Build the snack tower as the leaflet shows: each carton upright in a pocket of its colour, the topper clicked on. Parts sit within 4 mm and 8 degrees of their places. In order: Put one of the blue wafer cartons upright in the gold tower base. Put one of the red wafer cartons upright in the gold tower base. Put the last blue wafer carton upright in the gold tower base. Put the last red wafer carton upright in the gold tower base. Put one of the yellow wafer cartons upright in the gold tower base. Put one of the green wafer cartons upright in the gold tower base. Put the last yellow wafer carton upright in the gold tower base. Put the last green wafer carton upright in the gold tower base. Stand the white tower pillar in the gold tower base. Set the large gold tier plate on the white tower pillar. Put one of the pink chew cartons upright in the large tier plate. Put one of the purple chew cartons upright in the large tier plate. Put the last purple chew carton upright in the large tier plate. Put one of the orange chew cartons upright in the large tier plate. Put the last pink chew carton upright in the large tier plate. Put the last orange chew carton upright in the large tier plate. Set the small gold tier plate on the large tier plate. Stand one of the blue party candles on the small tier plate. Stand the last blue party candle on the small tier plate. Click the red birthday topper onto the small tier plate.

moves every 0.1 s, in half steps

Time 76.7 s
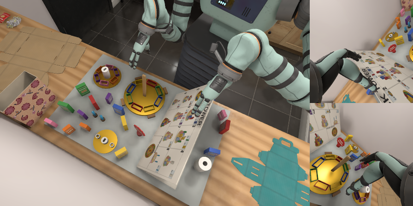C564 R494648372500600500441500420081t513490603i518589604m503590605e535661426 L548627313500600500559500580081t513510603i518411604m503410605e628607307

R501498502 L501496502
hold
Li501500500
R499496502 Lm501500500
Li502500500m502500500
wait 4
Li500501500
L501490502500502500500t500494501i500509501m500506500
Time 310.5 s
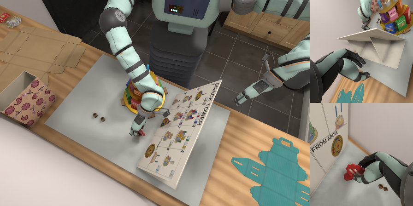C564 R494690307500600500434501425021t513522605i520556605m505556605e471607376 L594650329500600500583500556025t512479604i520442605m505442605e665598393

hold
R499498504
hold
Rt500504500i500497500m500497500
Rt500507500i500495500m500495500
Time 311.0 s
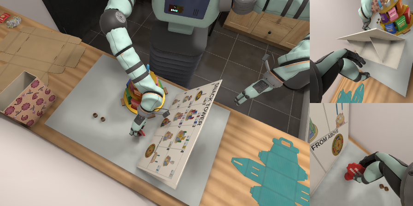C564 R494691307500600500434500425020t513523605i520556605m505556605e471608376 L594650329500600500583500556025t512479604i520442605m505442605e665598393

Ri500495500m500495500
Rt500506500i500495500m500495500
Rt500505500i500495500m500495500
Rt500505500i500494500m500495500
Rt500506500i500494500m500495500
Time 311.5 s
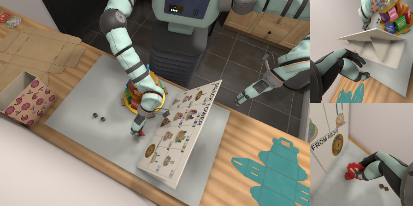C564 R494691307500600500434500425003t513532605i520548606m505548605e471608376 L594650329500600500583500556025t512479604i520442605m505442605e665598393

Ri500494500m500495500
Rt501508497i499496498m500497498
Rt503523489i497489495m499491494
Rt505535479i495484491m498485490
Rt506537476i495482490m498482489
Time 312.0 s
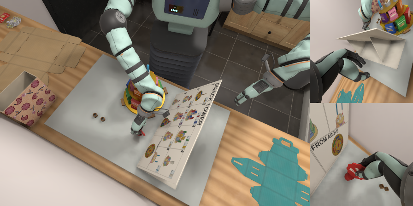C564 R494691307500600500434500425000t513534605i521545606m505546605e471608376 L594650329500600500583500556025t512479604i520442605m505442605e664598393

Ri494481490
hold
hold
R499488504
R499474504
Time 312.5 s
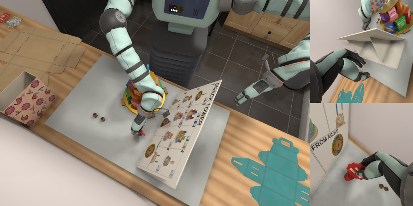C564 R494691307500600500434500425000t513535604i521545605m506546605e470607376 L594650329500600500583500556025t512479604i520442605m505442605e665598393

R504450509
R510428517500498500500
R521414530498496499500
R533408546498494499500
R544414559500494500500e504422518
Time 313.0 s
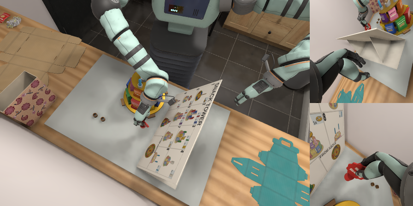C564 R498672313500600498436499423000t513536604i521545605m506546605e467592379 L594650329500600500583500556025t512479604i520442605m505442605e665598393

R548422568500492500500
R542426577499492502500
R530432584499492502500
R508432587500490500500m498481488
R489432590500490500500
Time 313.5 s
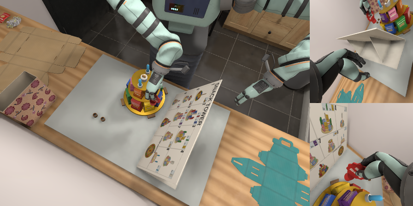C564 R507653333500600497443497418000t512536604i521545605m506546605e465571387 L595650329500600500583500556025t512479604i520442605m505442605e664597393

R473432588500490500500
R465436586500492500500
R465444578500492500500
R466456566499494502500
R474480545499496502500
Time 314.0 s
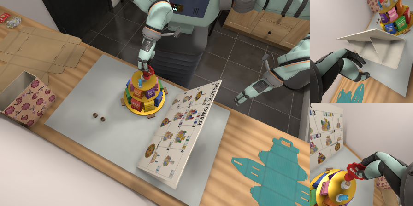C564 R499637354500600494450495414000t512536604i521545605m505546605e451558404 L594650329500600500583500556025t512479604i520442605m505442605e664597393

R485502527
R493510513
R497508505502500501500
hold
hold
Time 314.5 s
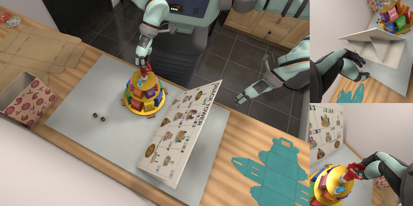C564 R497639358499600495451496413000t512536604i521545605m505546605e449558405 L594650329500600500583500556025t512479604i520442605m505442605e664597393

hold
hold
hold
R499498502496498501500
R501498502491496502500
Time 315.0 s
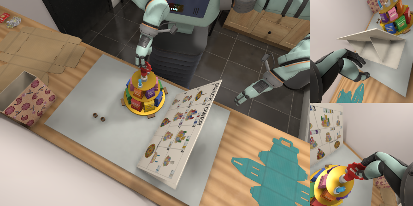C564 R497639358499600494451494413000t512536604i521545605m505546605e450558405 L594650329500600500583500556025t512479604i520442605m505442605e664597393

R501500504493496502500
R499504504t507535477i494480489m499481488
R498510501
R498514501
R497516503
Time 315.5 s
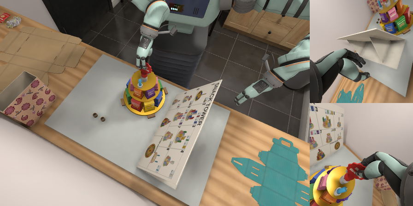C564 R497641358498600491453491412000t513535604i521545605m505546605e450559404 L594650329500600500583500556025t512479604i520442605m505442605e664597393

R497514503
R499506502
R499500504
hold
hold
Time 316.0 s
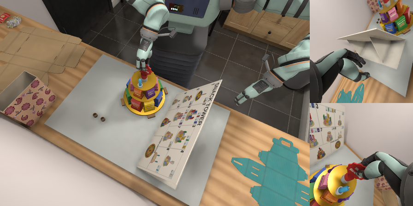C564 R497644358498600491453491412000t513535604i521545605m505546605e451560402 L594650329500600500583500556025t512479604i520442605m505442605e664597393

hold
R499502502
R499506502
R498508501
R497512503
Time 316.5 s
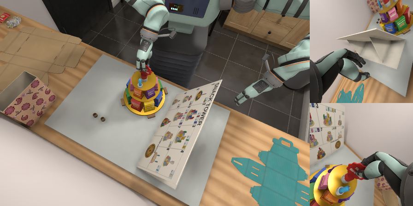C564 R497644358498600491453491412000t512536604i521545605m505546605e451560402 L594650329500600500583500556025t512479604i520442605m505442605e664597393

R497516503
R498520501
R498522501
Rt506535477i495481490m498482489
R498522501
hold
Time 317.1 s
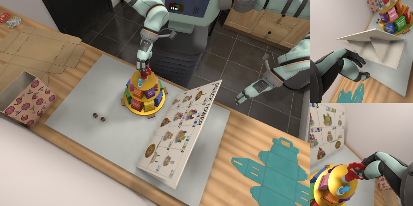C564 R497645358498599490453490412000t512536604i520545605m506546605e451561401 L594650329500600500583500556025t512479604i520442605m505442605e664597392

hold
R498512501
R498504501
R498498501
R497492503
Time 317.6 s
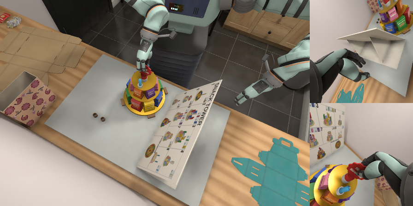C564 R497645358498600491453491412000t512536604i519545605m506546605e451561401 L594650329500600500583500556025t512479604i520442605m505442605e664597392

R498490501
R499488502
R499488504
hold
hold
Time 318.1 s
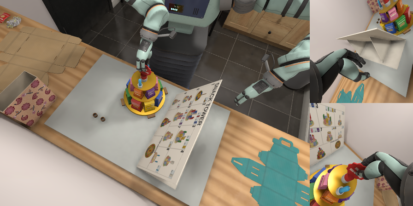C564 R497644357498600491453491412000t512536604i519545605m506546605e451560402 L594650329500600500583500556025t512479604i520442605m505442605e664597393

hold
hold
hold
hold
Rt503523489i498488495m498488494
R499490504t500504498i500498499m500498499
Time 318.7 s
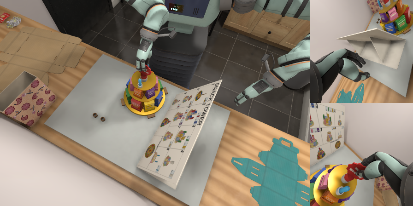C564 R497644357498600491453491412000t512535604i520546606m505547605e451560402 L594650329500600500583500556025t512479604i520442605m505442605e664597393

Rt500499500i500501500m501501500
R499490504t500499500i499501500m501501500
R499492504t500499500i499502500m500502500
R497492503t500498499i499502499m500502499
R497490503t500492500i500507499m500507499
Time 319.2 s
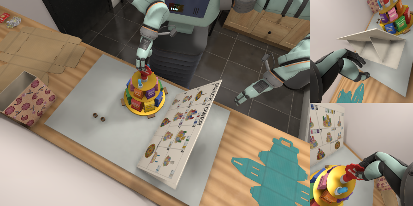C564 R497642358498600491453491412005t512532604i519549605m506550605e450559403 L594650329500600500583500556025t512479604i520442605m505442605e664597393

R498484501t500487500i500512499m500512499
R499458502t501483500i501515500m499515500
R495438503500498500500t501482500i501517500m499517500
R470452503502482501500t500481500i500517500m499517500
R444482502504464501500t500481500i500518500m500518500
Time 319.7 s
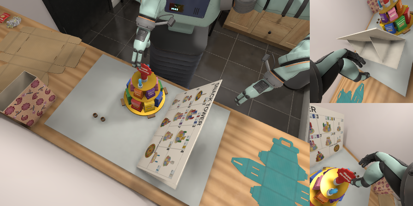C564 R494632357499600492462492408054t512507604i520573605m505574605e444557411 L595650329500600500583500556025t512479604i520442605m505442605e664597393

R430510500504456499500t500481499i500517499m500518500
R426524499504454499500t500485499i500513499m500513500
R428528500504452501500
R432528501504452501500
R434528501504454501500
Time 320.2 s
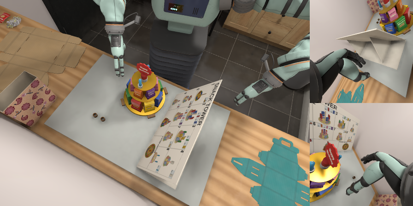C564 R474639357502600496505496400081t512489603i520589604m505590605e420574429 L594650329500600500583500556025t512479604i520442605m505442605e664597393

R434528501503452503500
R432528499503452503500
R434528499503454503500
R440524499501458502500
R449520499501464502500
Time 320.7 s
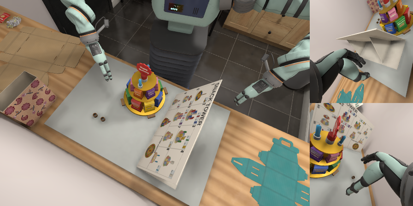C564 R458646356501600500542499409081t512489603i520589604m505590605e414583440 L594650329500600500583500556025t512479604i520442605m505442605e664597393

R461514500501472502500
R473510501499480502500
R485504502499488502500
R495500503499494502500
R499498502
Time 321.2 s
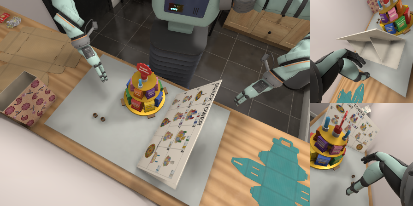C564 R451650356500600500556500417081t512489603i520589604m505590605e413585440 L594650329500600500583500556025t512479604i520442605m505442605e664597393

hold
hold
hold
hold
hold
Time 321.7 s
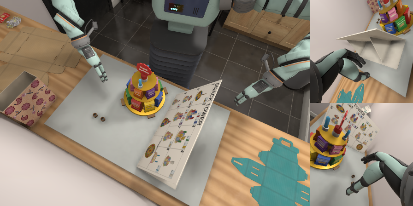C564 R451649356500600500556500417081t512489603i520589604m505590605e413585440 L594650329500600500583500556025t512479604i520442605m505442605e664597393

R501496502
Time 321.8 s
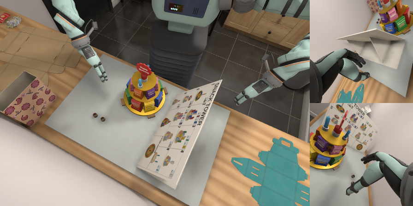C564 R451649356500600500556500417081t512489603i520589604m505590605e413585440 L594650329500600500583500556025t512479604i520442605m505442605e664597393

hold
hold
R501498502
hold
hold
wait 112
done
